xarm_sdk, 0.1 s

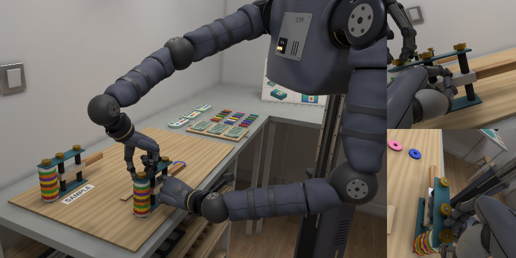R 507 -38 997, 0 0 -100, -94 -35 0, 28, tips 15 25 125, 24 68 125, 6 68 126, -10 40 66, -22 39 60. L 416 -58 892, 4 -69 -72, -64 54 -54, 0, tips 33 -78 94, 29 -110 121, 6 -40 64, -10 -37 59, -22 -38 54. Camera 623 767 1423, -29 -89 -35, -96 29 4
right.set_servo_cartesian([506.7, -38.1, 996.8, -179.8, -0.1, -69.3])
right.set_gripper_position(250)
right.move_thumb(15.1, 25.2, 124.8)
right.move_index(23.9, 68.3, 125.3)
right.move_middle(6.2, 68.5, 125.5)
right.move_ring(-9.8, 40.0, 65.7)
right.move_little(-21.5, 39.0, 59.8)
left.set_servo_cartesian([415.7, -58.0, 892.5, -143.1, -25.0, -147.7])
left.set_gripper_position(0)
left.move_thumb(32.5, -78.3, 94.3)
left.move_index(28.8, -110.1, 121.5)
left.move_middle(5.5, -40.1, 63.9)
left.move_ring(-9.7, -37.3, 58.8)
left.move_little(-22.2, -37.6, 54.5)

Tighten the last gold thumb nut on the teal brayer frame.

right.set_servo_cartesian([509.1, -38.5, 993.6, -179.8, -0.1, -69.3])
right.set_gripper_position(152)
right.move_thumb(15.1, 31.5, 124.8)
right.move_index(23.9, 63.4, 125.3)
right.move_middle(6.2, 62.6, 125.5)
right.move_ring(-9.9, 40.2, 65.5)
right.move_little(-21.3, 38.9, 59.9)
left.set_servo_cartesian([413.9, -56.3, 878.9, -146.1, -25.0, -146.5])
left.move_thumb(32.9, -78.1, 94.3)
left.move_index(22.7, -83.0, 126.5)
left.move_middle(5.6, -40.1, 63.8)
left.move_ring(-9.7, -37.4, 58.6)
left.move_little(-21.6, -36.8, 54.8)
